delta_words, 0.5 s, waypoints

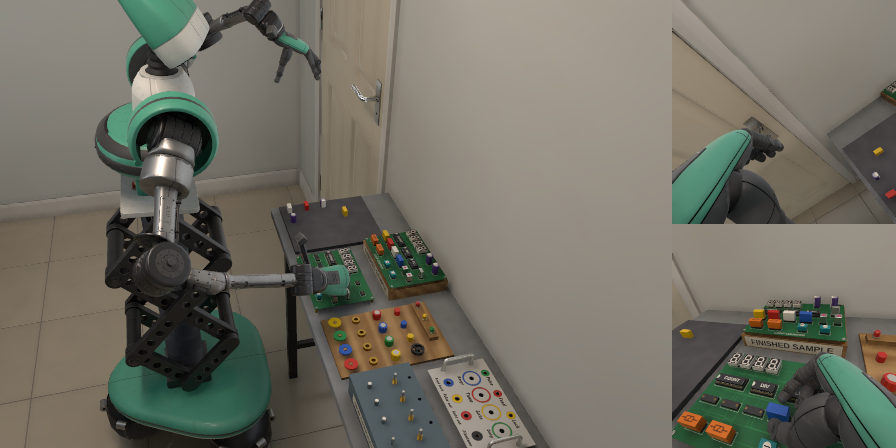R 7 1092 1252, -18 75 64, 96 0 26, 9, tips 15 29 125, 15 64 125, 6 43 74, -10 40 66, -21 39 59. L -94 729 1718, 0 100 0, -96 0 -27, 96, tips 15 12 123, 21 -106 124, 4 -106 125, -13 -107 122, -28 -104 102. Base. Camera 1119, 1 59 81, 100 -2 0

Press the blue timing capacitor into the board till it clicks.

R up 19 close 1t500500500i500500500m500500500r500500500l500500500 L down 1 tipaway 0 B500500500
